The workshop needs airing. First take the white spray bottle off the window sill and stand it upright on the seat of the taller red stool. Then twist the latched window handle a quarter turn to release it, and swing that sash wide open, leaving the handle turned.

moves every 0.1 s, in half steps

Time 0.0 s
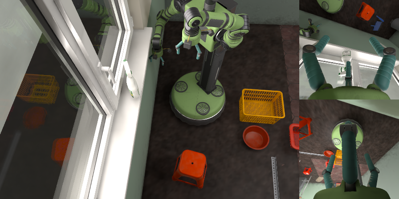C563 R478902537500600500439500579102e492854605 L524748438500600500561500421102e582726456

hold
L492504500503498500500
L477508500507496502500
L453520498515490505500e459520475
L427530496524482508500e437534461
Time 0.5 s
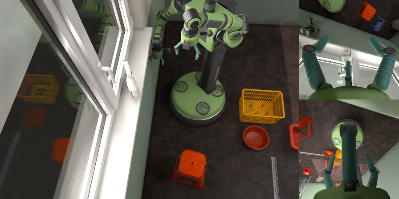C563 R478902537500600500439500579102e492854605 L522749438499600503562503422102e580727455

L408540491532474508500e423546452
L401544490535470508500e416554450
L405544488538466508500
L414542489538466508500
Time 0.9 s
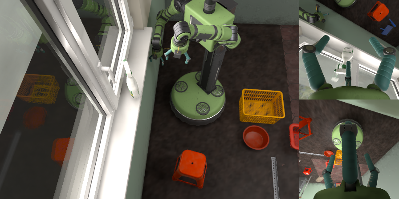C563 R478902537500600500439500579102e492854605 L510754437495598517571516431102e567735448

L425538489538464508500
L434534486537464506500
L441532485538464505500
L447530482538462505500
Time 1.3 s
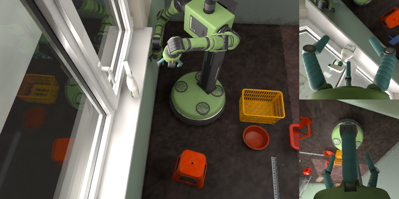C563 R478902537500600500439500579102e492854605 L497761435485592537583532453102e558743443

L452528479538462505500
L458526479538462505500
L464524480538464505500
L466524477540466504500
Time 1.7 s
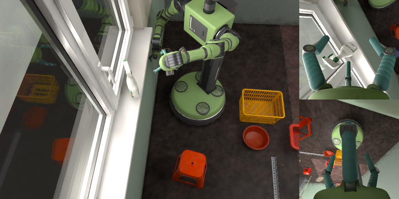C563 R478902537500600500439500579102e492854605 L490765432475582551589541478102e556749439

L469524477540466504500
L468522475541466502500
L471520475540466501500
L471520475540466501500
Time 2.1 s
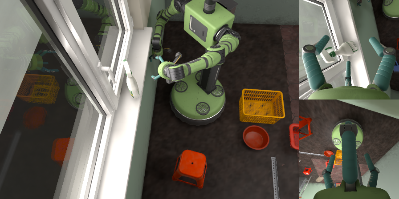C563 R478902537500600500439500579102e492854605 L485769428464570562590544503102e557755434

L471520475541466499500
L469520474542468501500
L469520474542468501500
L468520473541468499500
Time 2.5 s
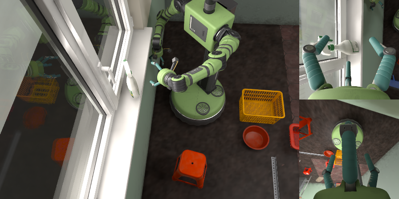C563 R478902537500600500439500579102e492854605 L480772425452556568587540528102e559761429

L465520472542468498500
L464520474542468498500
L461520474544468497500
L459520475543470495500
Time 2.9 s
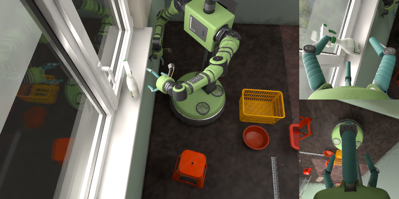C563 R478902537500600500439500579102e492854605 L475775421441541570581530551102e561766425

L458520474543470495500
L455520474543470495500
L454520475540470495500
L455520477538470494500
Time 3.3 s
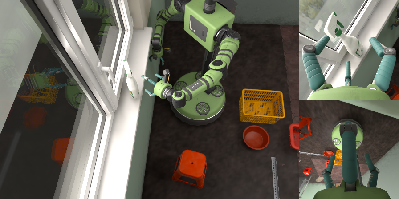C563 R478902537500600500439500579102e492854605 L468778417431527568572514568102e561772423

L461516479531474495500
L471512484524480496500
L482508490516488499500
L490504496
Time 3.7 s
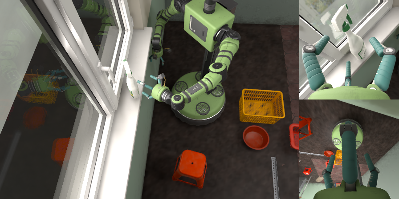C563 R478902537500600500439500579102e492854605 L463780414424519562564501577102e561775422

hold
hold
hold
L490502507
L480504514500498500500
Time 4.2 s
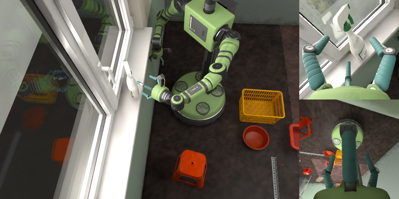C563 R478902537500600500439500579102e492854605 L462780414424518562563500578102e561775422

L463508528
L446512539
L435514548500498500500
L430516551
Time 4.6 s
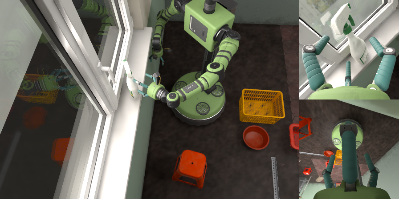C563 R478902537500600500439500579102e492854605 L456782419423518561562500578102e557776423

L430516554500498500500
L431516552
L438516548
L445516544
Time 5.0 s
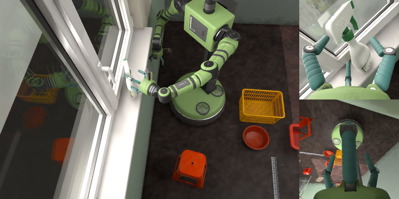C563 R478902537500600500439500579102e492854605 L446783426422517561562500579102e550778427

L457516536
L468512528
hold
hold
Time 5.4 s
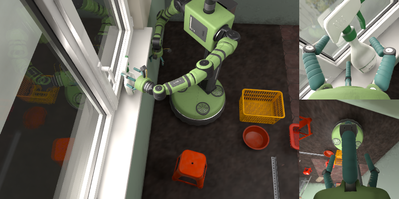C563 R478902537500600500439500579102e492854605 L439785431422517561562500579102e545779430

hold
hold
L511500495499498499500
L521498488499496499500e534480481
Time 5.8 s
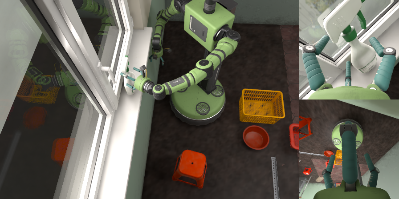C563 R478902537500600500439500579102e492854605 L439785431422517560561500579102e545779430

L533496482500486500500
L540492478500474503500
L546490487500462503500
L550492497499454504500
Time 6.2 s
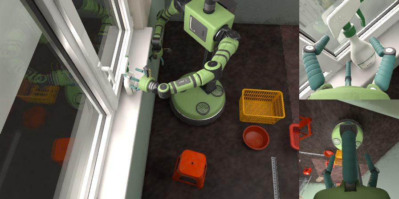C563 R478902537500600500439500579102e492854605 L444784429416517552553501585102e558774424

L548492512499450504500
L543496525499448504500
L538498533499446504500
L533500537499446504500
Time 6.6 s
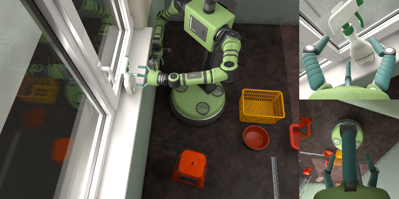C563 R478902537500600500439500579102e492854605 L451783431405515527528502596102e575769419

L530500540499446504500
L526500541500446506500e511486503
L522500540500446506500
L518502541499446504500
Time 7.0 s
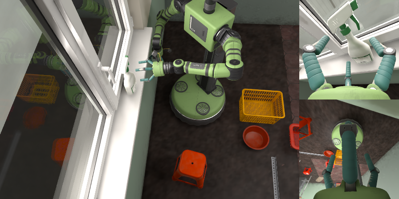C563 R478902537500600500439500579102e492854605 L455783437401512499499503600102e579766419

L513502540499446504500
L511502543499446504500
L509502541497446506500
L505500543497446506500
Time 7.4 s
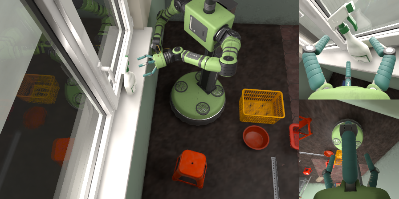C563 R478902537500600500439500579102e492854605 L457784444405510471471503596102e569762424

L502500540497446506500
L496502540499446504500
L495502538500446506500
L494502539499446504500
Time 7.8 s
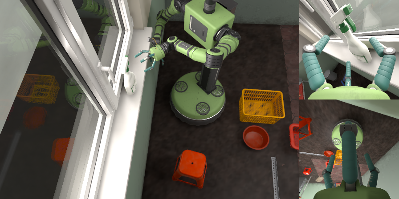C563 R478902537500600500439500579102e492854605 L457784450416508446446503584102e552758434

L491502539498446507500
L491502539497446506500
L492502538497446506500
L494502537499450504500e423510605
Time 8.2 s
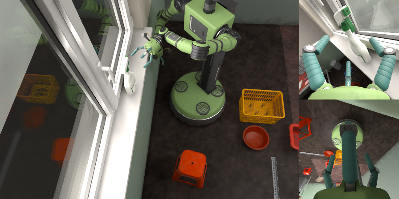C563 R478902537500600500439500579102e492854605 L455784456435505424424501565102e536759449

L497504531500458503500e443504594
L498502524500470503500e462496576
L500500514500482503500e478496549
hold
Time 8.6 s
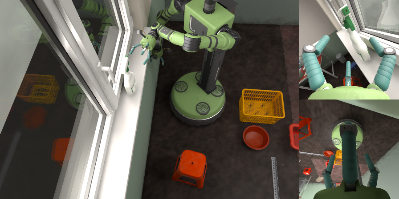C563 R478902537500600500439500579102e492854605 L455785460450504414414501550102e529760462

hold
L501500499500498500500
L500500500
hold
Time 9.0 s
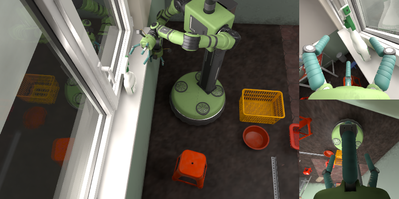C563 R478902537500600500439500579102e492854605 L455785460452504412412500548102e528759463

hold
L493500490
L483500477
L471502456
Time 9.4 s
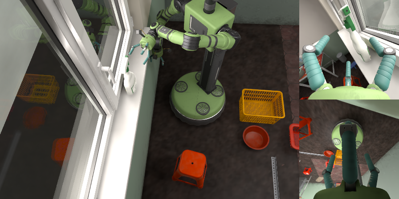C563 R478902537500600500439500579102e492854605 L454785459452504412412500548102e528760463

L463502438
L456504426
L455502419
L453504417
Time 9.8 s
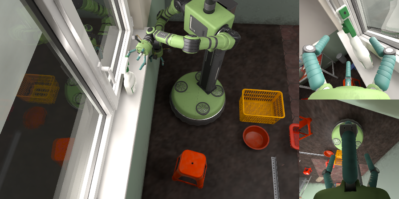C563 R478902537500600500439500579102e492854605 L448785449453504412412500547102e528762459

L455502419
L459504426
L464502434
L474502450
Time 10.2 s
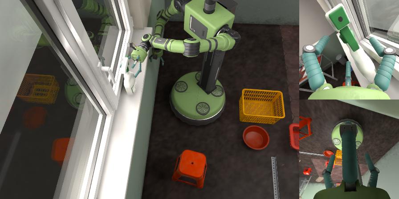C563 R478902537500600500439500579102e492854605 L441785437453504412412500547102e528765456

L482500464
L490500481
hold
hold
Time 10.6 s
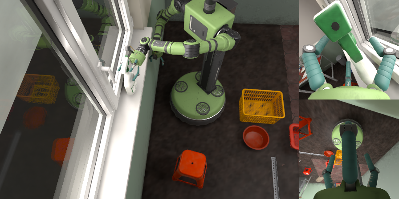C563 R478902537500600500439500579102e492854605 L439786433452504412412500548102e528767455

hold
L500500500500500500460
L500500500500500500460
L500500500500500500460
L500500500500500500460
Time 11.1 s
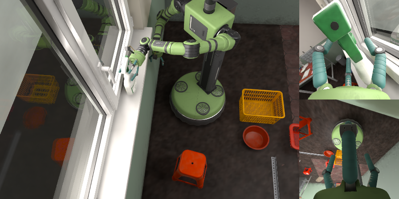C563 R478902537500600500439500579102e492854605 L439786433452504412412500548070e528767455

L500500500500500500460
L500500500500500500460
L499500501500500500460
L499500501500500500490
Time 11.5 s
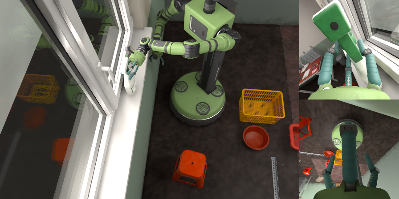C563 R478902537500600500439500579102e492854605 L439786433452504412412501548049e528767455

L500498500500500500490
L501488499501502501490
L507474493
L524458476500508503500e539462468
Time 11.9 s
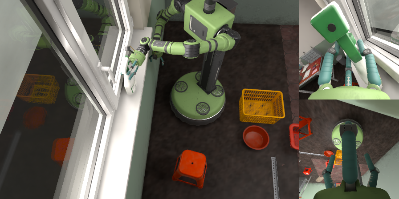C563 R478902537500600500439500579102e492854605 L439785432452504412412501548047e529766455

L545446457500514503490
L575448433500522503490
L595460417500528503490
L608480407501528501500
